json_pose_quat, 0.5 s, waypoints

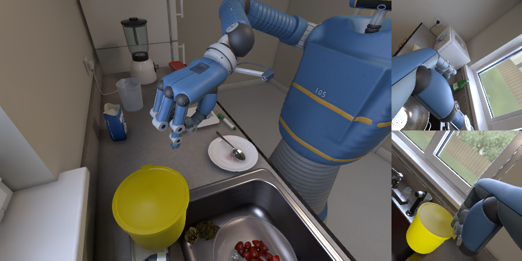R 861 178 239, 40 10 -91, 82 40 40, 0, tips 37 70 129, 32 77 198, 10 70 120, -19 65 106. L 665 690 371, 98 10 -18, 13 -98 15, 154, tips 26 17 196, 37 -167 198, 7 -168 200, -22 -169 194. Camera 936 543 574, -26 -73 -63, -94 34 0
{"right": {"position": [0.861, 0.178, 0.239], "rotation": [0.144, 0.525, 0.824, 0.154], "gripper": 0.000, "thumb": [0.037, 0.070, 0.129], "index": [0.032, 0.077, 0.198], "middle": [0.010, 0.070, 0.120], "ring": [-0.019, 0.065, 0.106]}, "left": {"position": [0.665, 0.690, 0.371], "rotation": [0.018, 0.762, 0.097, 0.640], "gripper": 0.154, "thumb": [0.026, 0.017, 0.196], "index": [0.037, -0.167, 0.198], "middle": [0.007, -0.168, 0.200], "ring": [-0.022, -0.169, 0.194]}}

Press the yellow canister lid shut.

{"right": {"position": [0.778, 0.107, 0.273], "rotation": [0.143, 0.563, 0.803, 0.130], "thumb": [0.038, 0.071, 0.128], "index": [0.032, 0.078, 0.198], "middle": [0.011, 0.070, 0.120]}, "left": {"position": [0.665, 0.691, 0.371], "rotation": [0.018, 0.762, 0.099, 0.640], "index": [0.037, -0.167, 0.199]}}
